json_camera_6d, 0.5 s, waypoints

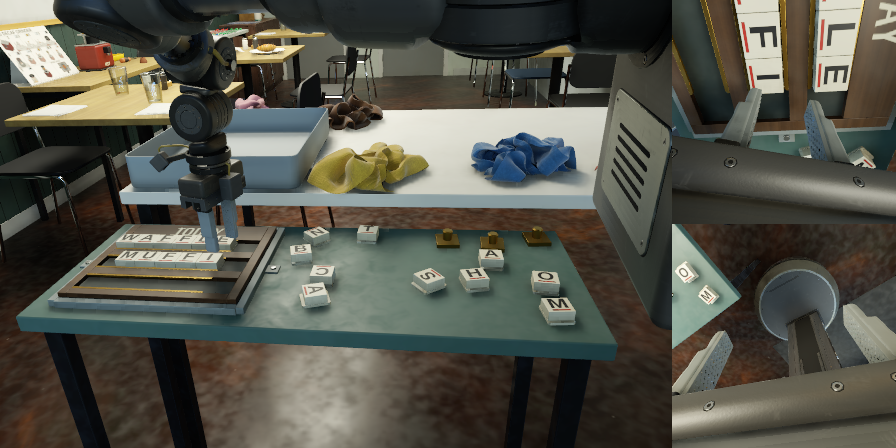R 497 -140 497, 5 91 42, 87 17 -46, 110. L -190 23 865, 5 90 42, 41 -41 82, 44. Base. Camera 437, -5 -91 -42
{"right": {"position": [0.497, -0.140, 0.497], "rotation": [0.491, -0.387, 0.781, 0.870, 0.170, -0.463], "gripper": 0.110}, "left": {"position": [-0.190, 0.023, 0.865], "rotation": [-0.912, -0.130, 0.390, 0.408, -0.407, 0.817], "gripper": 0.044}, "base": [0.000, 0.000, 0.000]}

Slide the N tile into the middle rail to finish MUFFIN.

{"right": {"position": [0.497, -0.140, 0.498], "rotation": [0.491, -0.386, 0.781, 0.870, 0.169, -0.463], "gripper": 0.110}, "left": {"position": [-0.110, -0.002, 0.908], "rotation": [-0.046, -0.420, 0.906, 0.998, -0.062, 0.022], "gripper": 0.044}, "base": [0.000, 0.000, 0.000]}
